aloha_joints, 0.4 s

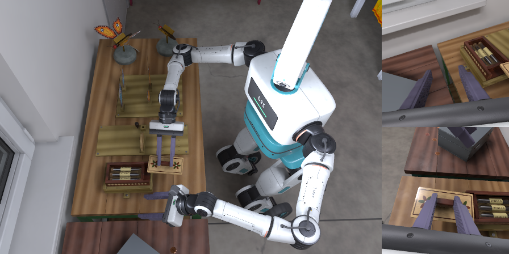R joints 75 35 -70 100 -99 58 -3, 542 11 131, 30 64 -71, 90 -44 -1, 37. L joints 91 51 -90 93 -101 38 14, 670 168 169, 67 -45 -59, -55 -83 0, 60. Torso joints 250. Base. Camera 684 591 1317, -21 -50 -84, -93 37 2
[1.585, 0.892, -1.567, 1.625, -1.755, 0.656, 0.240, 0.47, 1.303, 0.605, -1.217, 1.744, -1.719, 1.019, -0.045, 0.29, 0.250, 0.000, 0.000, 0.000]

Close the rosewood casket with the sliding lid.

[1.584, 0.892, -1.567, 1.626, -1.755, 0.655, 0.240, 0.47, 1.250, 0.563, -1.236, 1.671, -1.669, 0.983, -0.221, 0.21, 0.250, 0.000, 0.000, 0.000]
